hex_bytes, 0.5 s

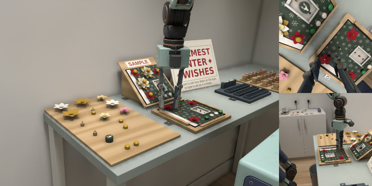R 110 320 824, 0 100 0, 100 0 9, 33. Base. Camera 363, 1 34 94, 100 -4 0

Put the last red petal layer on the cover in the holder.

7FE803849800800800CCA800800800
